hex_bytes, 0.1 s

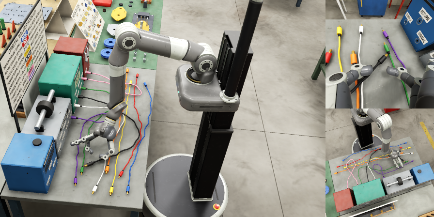R -207 1445 1192, -33 73 -59, -93 -15 34, 32, tips 0 -29 158, 30 125 157, 0 26 160, -30 123 159. Base. Camera 1490, 6 67 74, 100 -9 0

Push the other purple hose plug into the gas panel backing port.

82C80A80776784B884C9F800800800800800800800800800800800800800800800
